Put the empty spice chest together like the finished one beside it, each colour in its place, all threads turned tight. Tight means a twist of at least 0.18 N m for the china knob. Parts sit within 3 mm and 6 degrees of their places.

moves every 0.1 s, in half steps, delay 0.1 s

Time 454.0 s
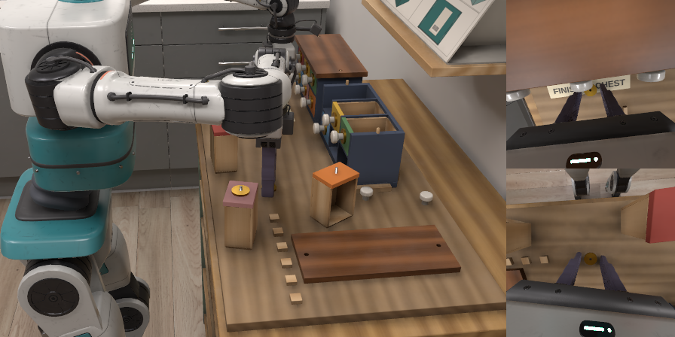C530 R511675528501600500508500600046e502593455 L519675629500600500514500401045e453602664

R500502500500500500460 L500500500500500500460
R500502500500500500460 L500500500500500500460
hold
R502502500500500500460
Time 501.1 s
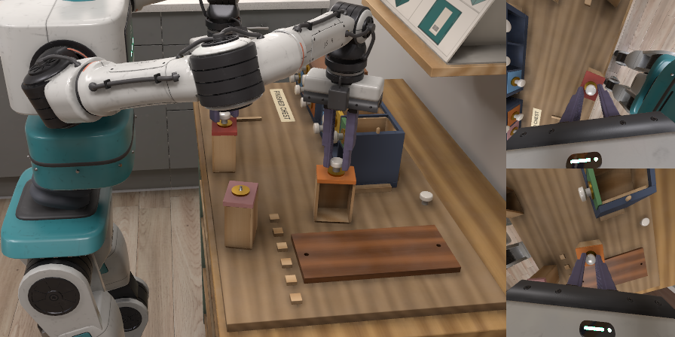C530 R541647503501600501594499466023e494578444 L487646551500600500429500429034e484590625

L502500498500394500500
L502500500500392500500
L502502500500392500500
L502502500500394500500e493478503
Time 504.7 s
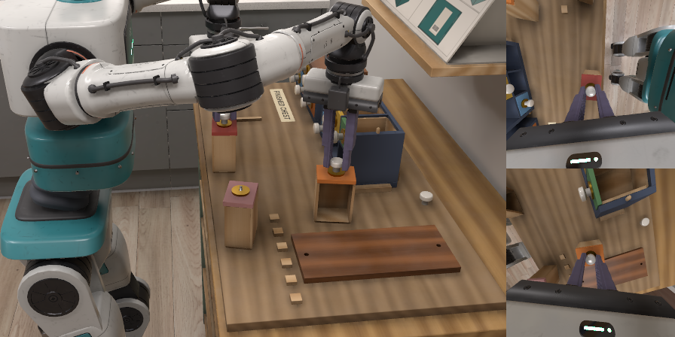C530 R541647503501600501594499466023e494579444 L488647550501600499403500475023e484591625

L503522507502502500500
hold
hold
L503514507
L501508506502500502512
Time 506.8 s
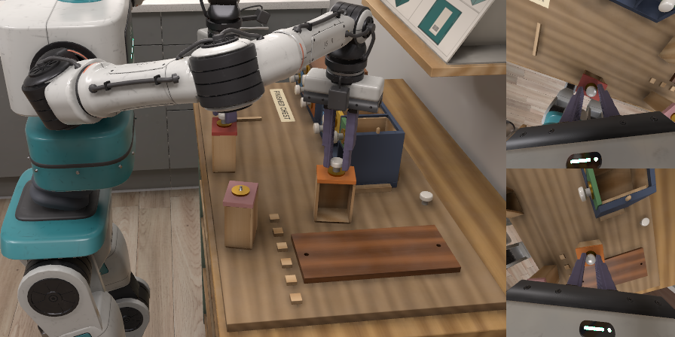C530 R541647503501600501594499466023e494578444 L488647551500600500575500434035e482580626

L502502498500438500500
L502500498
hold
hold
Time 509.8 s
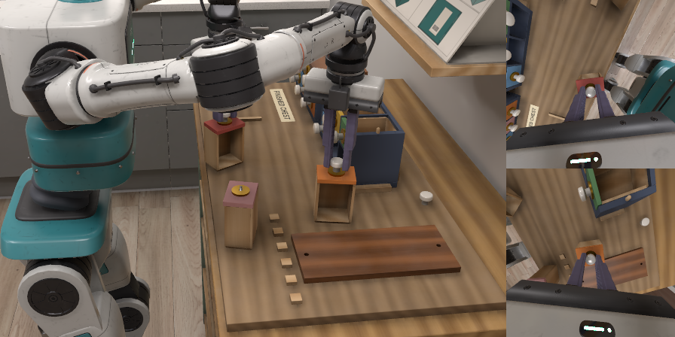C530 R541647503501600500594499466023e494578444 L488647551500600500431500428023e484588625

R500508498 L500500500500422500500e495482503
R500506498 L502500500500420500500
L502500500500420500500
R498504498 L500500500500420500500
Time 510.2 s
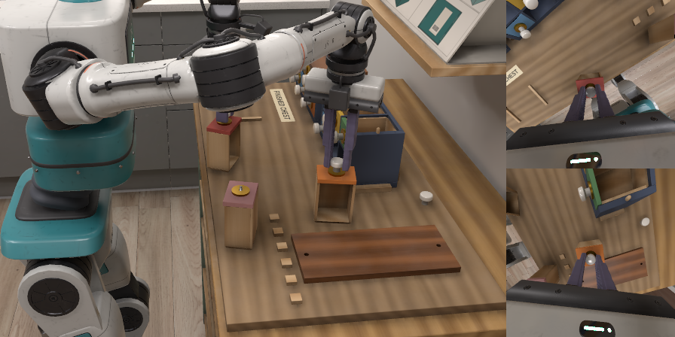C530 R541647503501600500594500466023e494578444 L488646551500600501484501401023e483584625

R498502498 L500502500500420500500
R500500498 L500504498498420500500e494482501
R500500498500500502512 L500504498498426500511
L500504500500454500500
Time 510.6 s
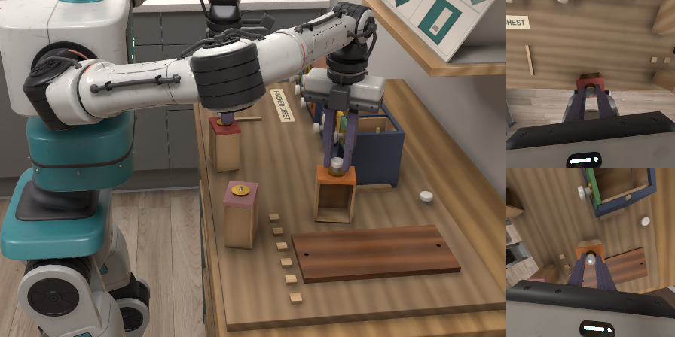C530 R541647503500600500594500466023e494578444 L488647551500600500543500410023e482581626

hold
L500500500500498500500
hold
R500500500
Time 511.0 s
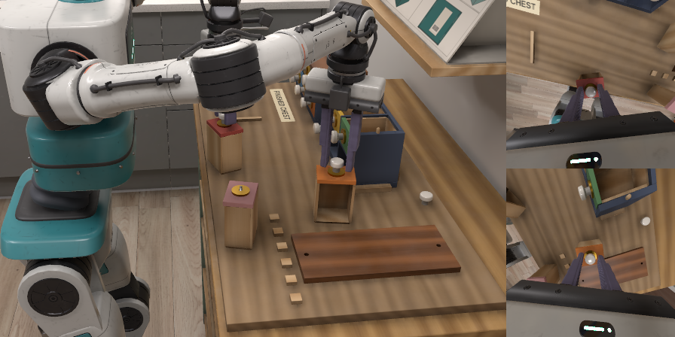C530 R541647503500600500594500466035e494578444 L488647551500600500549500413034e482581626

R500500500500498500500 L500500500500502502500
R500500502510486497500 L498498500495502509500
R502500502523472493500 L498498500489502521500
R500500502540466492500 L496498497481500536500
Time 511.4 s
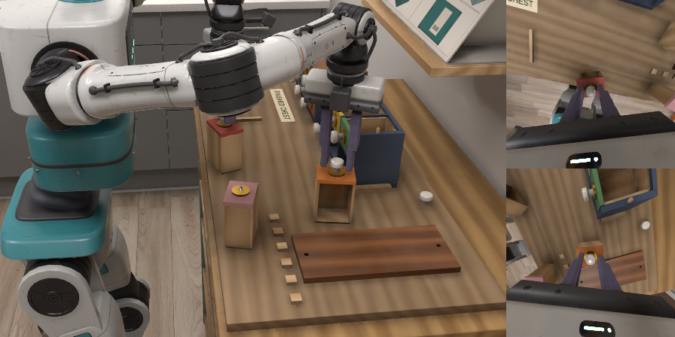C530 R541647503502600509597500476035e492581440 L488647551492600496548500412034e482583628

R499500504556466492500 L496498497473500549500
R501498506568480491500 L496500497467500558500
R501496506572494492500 L495500495467500562500
R501496506570500494500e437558434 L494498497467500560500
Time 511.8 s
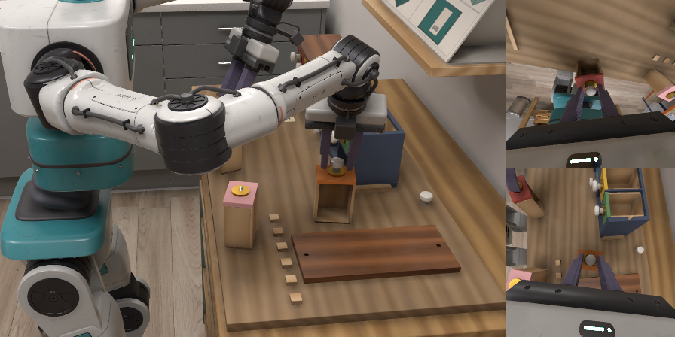C530 R541646505504584554600500493035e480594421 L487646550453584474548500412034e482599632

R501496504561500495500 L496496497470500554500
R502496502547500497500 L498498500478500541500
R502498500531500498465 L498500500486500526465
R500500500516500498500 L498500498494500513500
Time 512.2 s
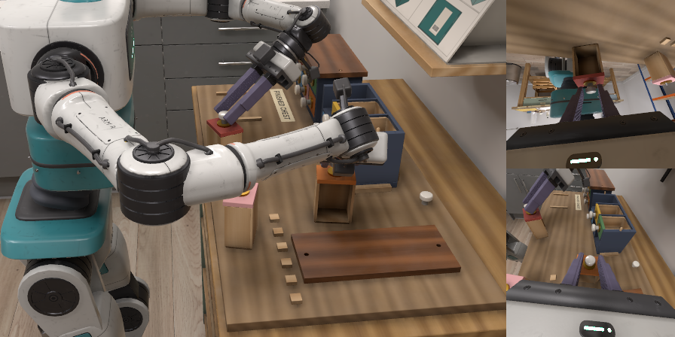C530 R542645505506559580600500492035e472603414 L486646550429559461548500412034e482610631

L498500500
hold
hold
hold
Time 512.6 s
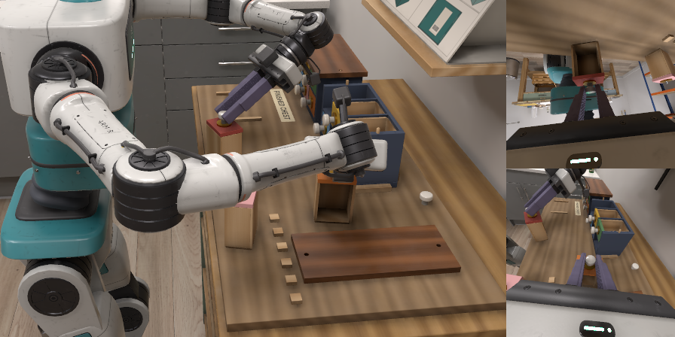C530 R541645505506557582600500492023e471603414 L486646550428557461548500412024e482611630

hold
hold
hold
R500500500
L498498500
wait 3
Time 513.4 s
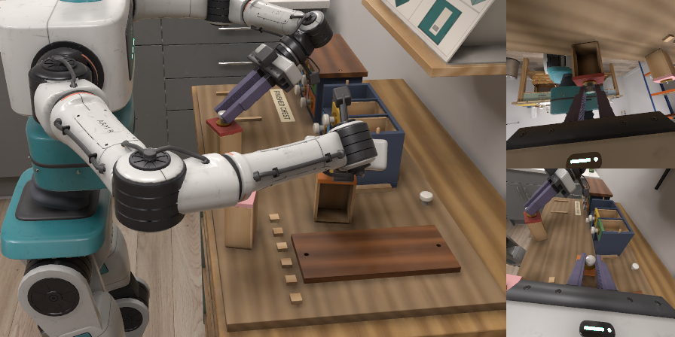C530 R542645505506557582600500492023e472603414 L486645550428557461548500412024e482611630

R498496502 L500496502
R495492503498498498500 L499494504
R488484510492494487500 L499490510
R475480521486490474500 L497486518
R456484538476480456500 L496482528
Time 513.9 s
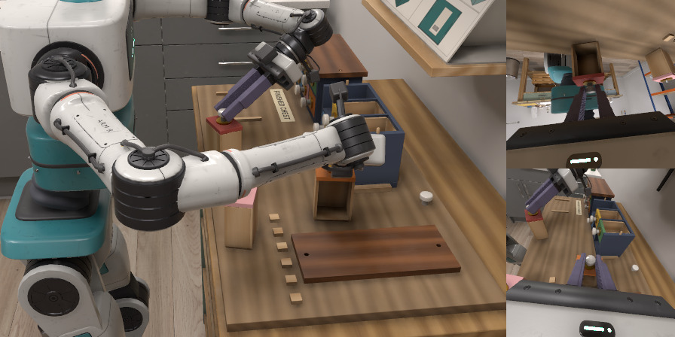C530 R540643507508560579600493496023e470601413 L486644551428557461548500412024e481610632

R440492552466470443500 L495482538
R429498561459462436500 L493482551e480484538
R424502566453456435500e525462520 L491484563
R422506568447454436500e553454542 L491486561
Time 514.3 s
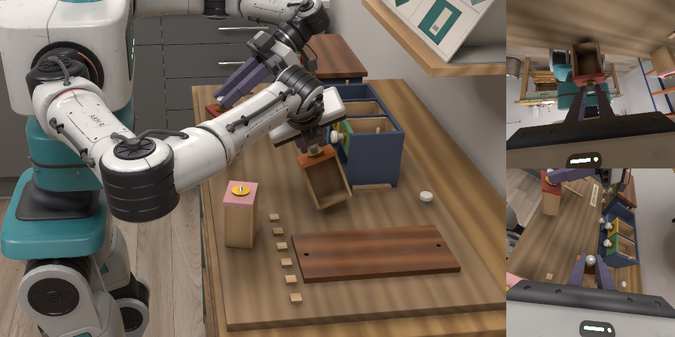C530 R526642518521574564585454526023e472596414 L484640561428558461548500412024e477607640

R424508564444452438500e573448569 L494490556
R436518555441448443500e586442593 L495494546
R447536543437446447500e589444624 L495498534
R468562526432446452500e581454639 L497498524
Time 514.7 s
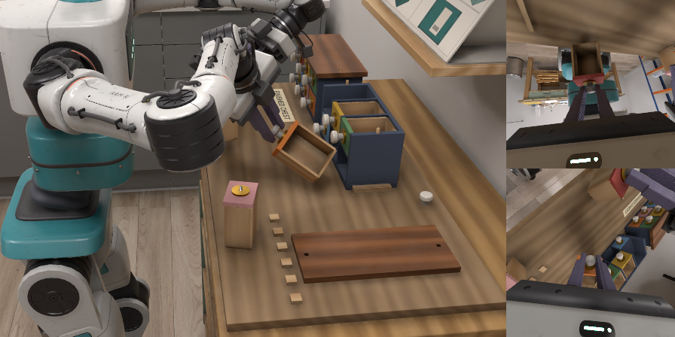C530 R510645532538584539540447574023e489583434 L483638572428557461548500412024e473606646

R488580510430446456500 L498498512
R512582502438454465500 L499498504
R530572500449464475500
R540548500468478485500e514502559
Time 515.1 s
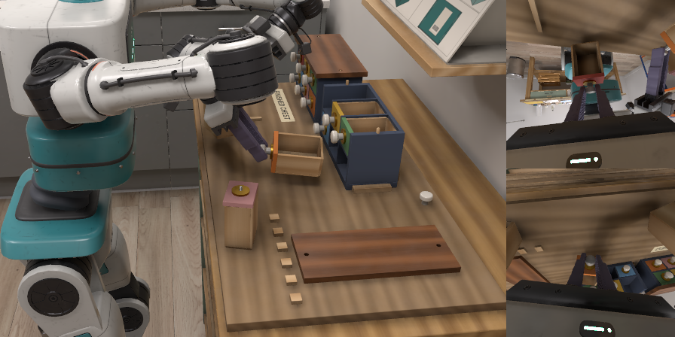C530 R510662534554583515495485599023e501581461 L482638575428557461548500412024e472606647

R540524502483490494500e505498525
R530506502494496499500
R516500502
hold
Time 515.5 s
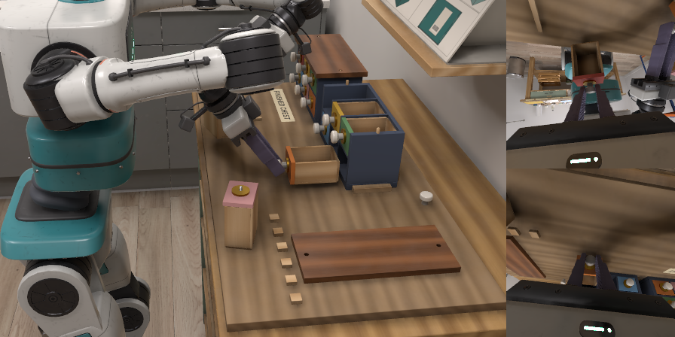C530 R517667534557582509487498599023e502581463 L482638575428557461548500412024e472606647

R500500502500500498500
hold
hold
L500500500
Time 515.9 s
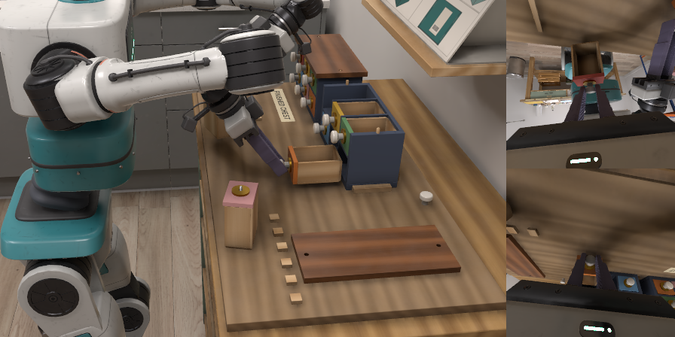C530 R518667535557581510487498599023e502581464 L483638575428557461548500412024e472606647

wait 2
R504498501
R510498501498498498500
R514498502
R516500502
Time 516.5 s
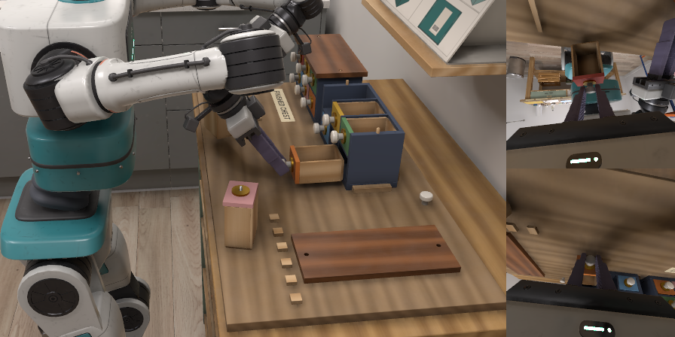C530 R519667535558581509486499599023e502581463 L483638575428557461548500412024e472606647

R516500502
R512500502
hold
hold
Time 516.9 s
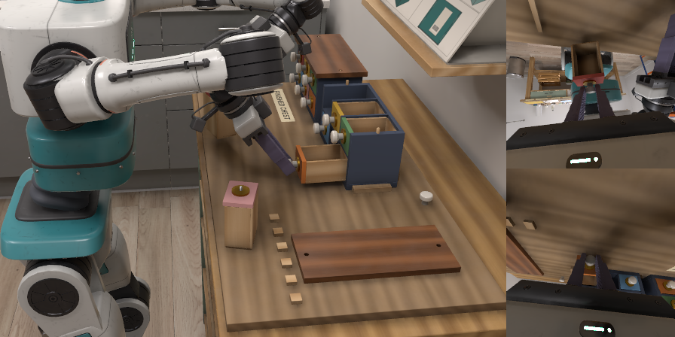C530 R522667535558581510486498599023e502582463 L483638575428557461548500412024e472606647

hold
R508498501
R520498503
R534500503
R546500505e498498498
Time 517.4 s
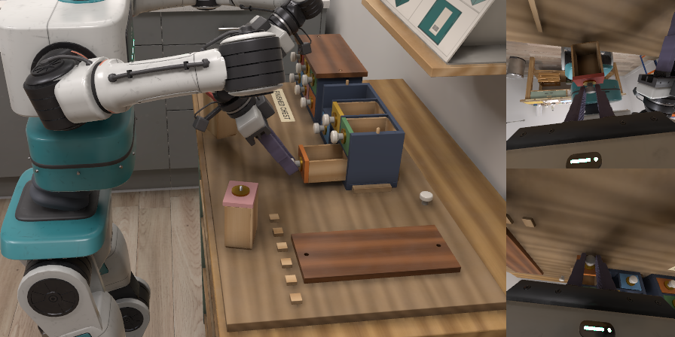C530 R525667536558581510486499599023e502582462 L482638575428557461548500412024e472606647

R554500506
R557498508
R555498508
R549498507
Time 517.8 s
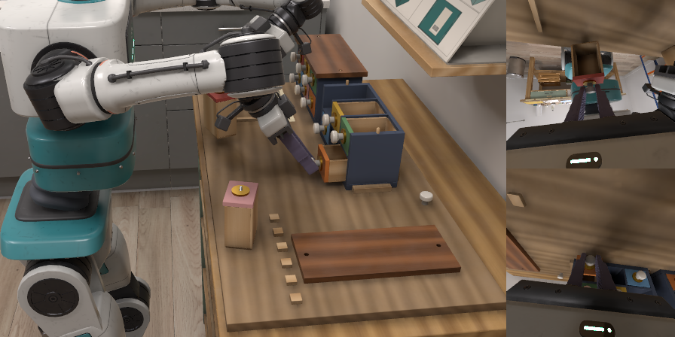C530 R537667537558581510486499599023e502583462 L482638575428557461548500412024e472606647

R538498503
R526498504e501498506
R518500503e501496506
R510500501
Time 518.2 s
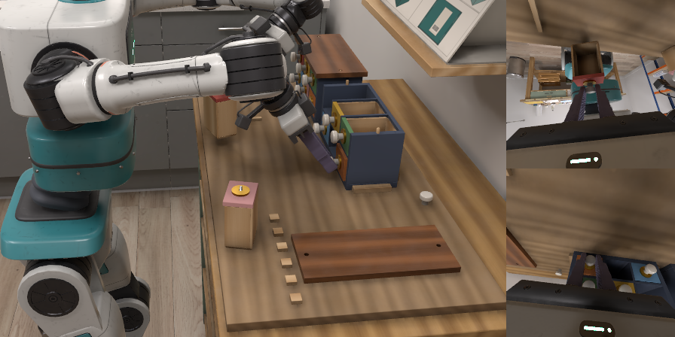C530 R544667538558581510486498599023e502583463 L483638575428557461548500412024e472606647

hold
hold
R498500498
R494502497
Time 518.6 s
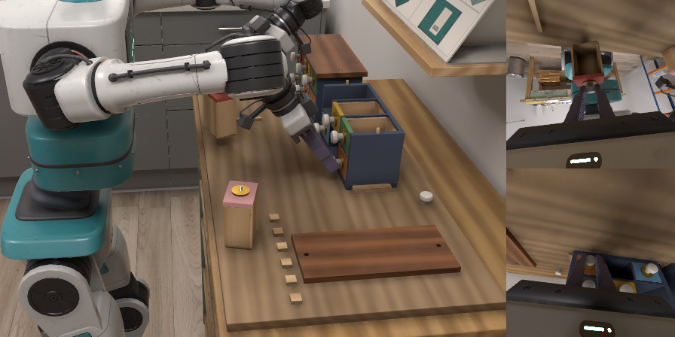C530 R545667538558581510486499599023e502583463 L482638575428557461548500412024e472606647

hold
hold
hold
R500500500
R504500501
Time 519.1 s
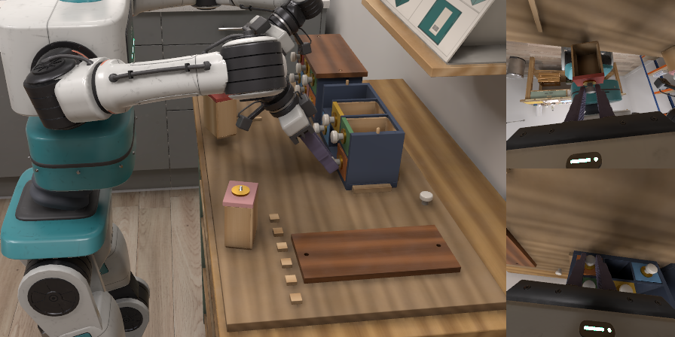C530 R544667538558581510486498599023e502583462 L483638575428557461548500412024e472606647

R508500499
R508500499
R508500499
hold
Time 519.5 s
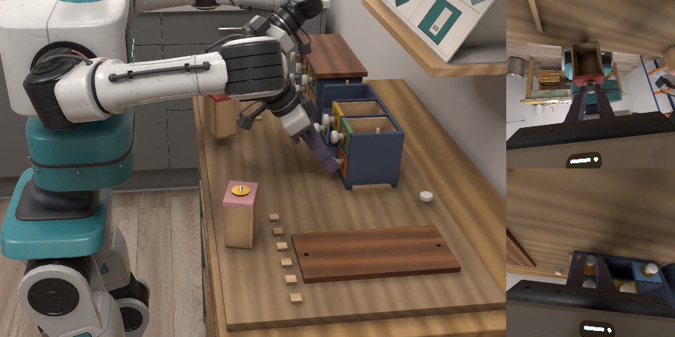C530 R545667538558581510486498599023e502583462 L482638575428558461548500412024e472606647

hold
R502500500500500500500
hold
hold
hold
R500500500
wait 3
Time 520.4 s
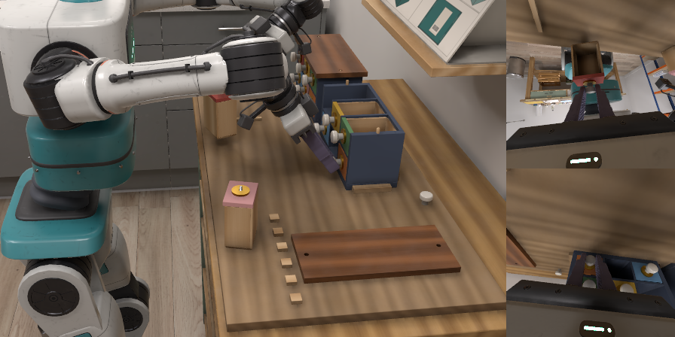C530 R545667538558581510486498599023e502583462 L482638575428557461548500412024e472606647

R500500500500500500519
hold
hold
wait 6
R502500500
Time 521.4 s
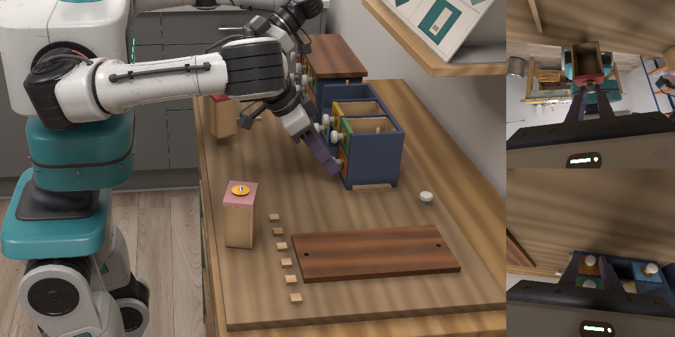C530 R545667538558581510486498599042e502583462 L482638575428557461548500412024e472606647

R504498501
R500494500
R494488499
R486482496
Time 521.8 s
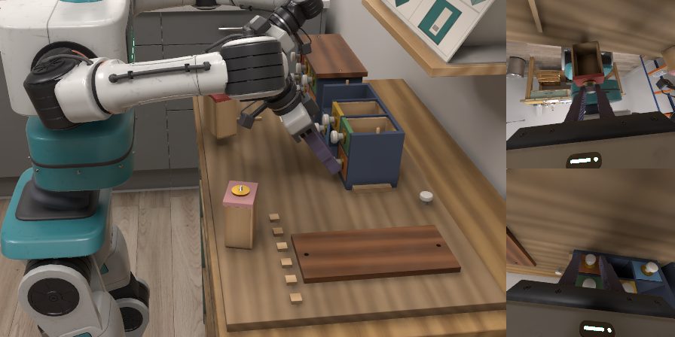C530 R544665538558581510485498599042e502583462 L483638575428557461548500412024e472606647

R480474497502502500500
R472464496506506501500
R462456495512510500500
R450446495522514503500e482478467
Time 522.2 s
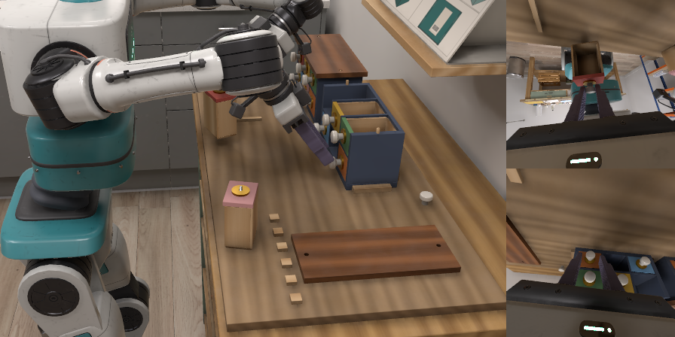C530 R538658537558581512490493599042e500579458 L483638575428557461548500412024e472606647

R440436494528518504500e478476456
R441434490527516506500e473478450
R449438489525512508500e471480447
R474446484515500506500
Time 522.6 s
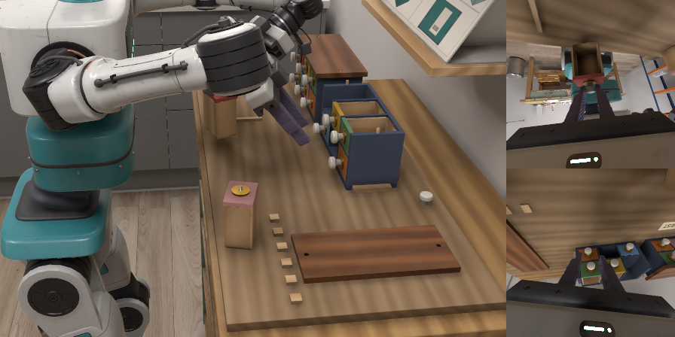C530 R526644535557580522502473596042e494574447 L482638575428557461548500412024e472606647

R503458476501484506500
R533472470489466507500
R553480465483452506500
R566484461479444503500
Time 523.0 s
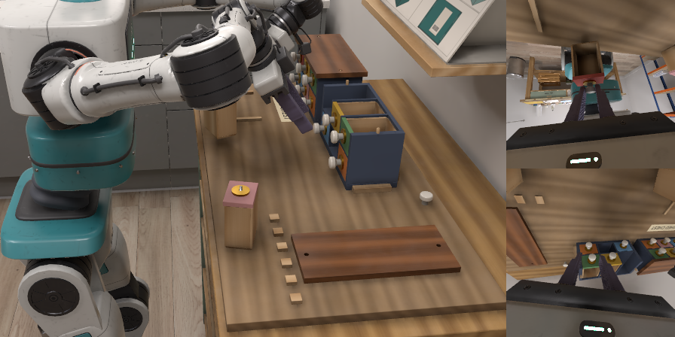C530 R531637529547583529481477595042e488575435 L482638575428557461548500412024e472606647

R570486460478440499500
R570486462480440497500
R568486461484440498500
R570492462487442494500
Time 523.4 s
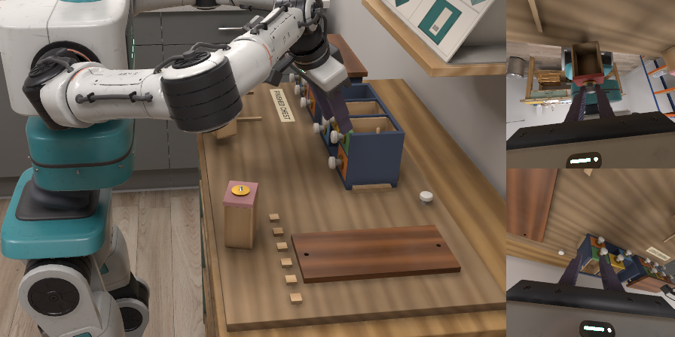C530 R547633520532588535440490580042e487580432 L482638575428557461548500412024e472606647

R574500464490446488500e513516510
R579512471495454481500e511518508
R584524476500462474500
R588534478503470468500
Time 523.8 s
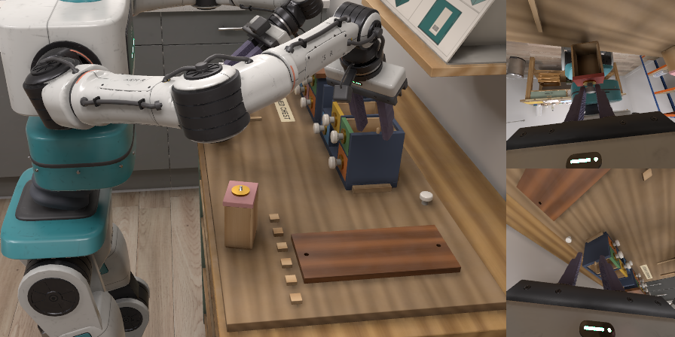C530 R564636514529586543416502554042e490586433 L482638575428558461548500412024e472606647

R590540480503476466504
R585544486502480470500
R578546493501486476500
R562552505501496492500
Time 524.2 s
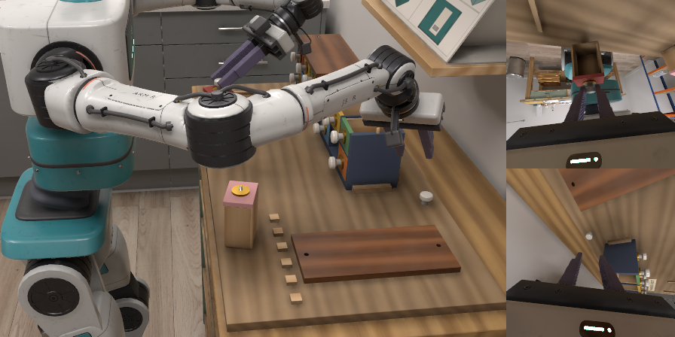C530 R582645510538578550410518540046e493596436 L482638575428558461548500412024e472606647

R542558516499506510500e534516557
R527558526495514520500
R516556529494520525500
R507550523494518525500
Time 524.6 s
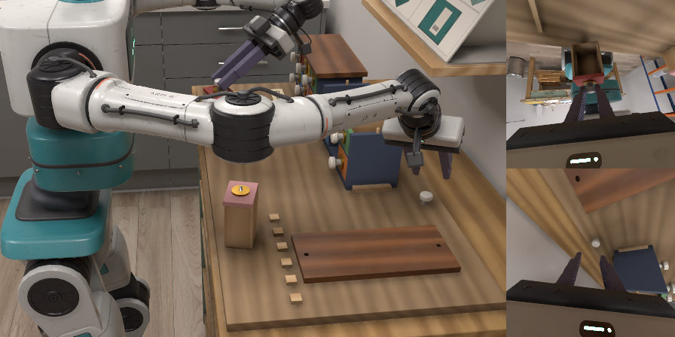C530 R589658515532583545412507548046e501599451 L482638575428557461548500412024e472606647

R504540517495512518500
R503528508499508510500
R502516502
R500508500
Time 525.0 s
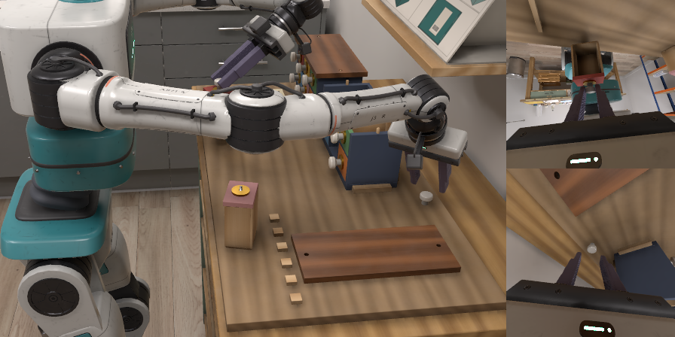C530 R590665517526587542415500553046e503602459 L483638575428557461548500412024e472606647

R500504500
R500502500
hold
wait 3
R500508500
